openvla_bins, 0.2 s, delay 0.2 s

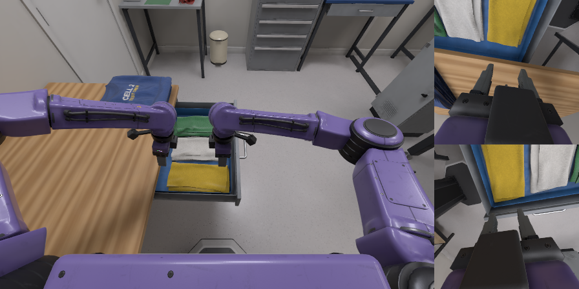R 19 48 651, 0 59 81, 3 -81 59, 46. L -199 42 658, -21 57 80, -2 81 -58, 56. Base. Head 0 56. Camera 1481, 0 -56 -83

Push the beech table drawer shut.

128 124 125 129 128 128 124 128 124 125 128 129 128 153 128 128 128 128 128
